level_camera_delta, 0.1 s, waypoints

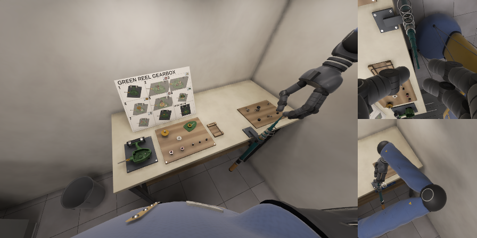R 441 351 350, -38 90 -21, 13 -17 -98, 21, tips 0 -22 176, 15 24 178, -15 19 177. Base. Camera 592, 0 75 66, 100 0 0

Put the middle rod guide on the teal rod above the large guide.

R505475512499527501502t500498500i500499500m500503501 B500500500
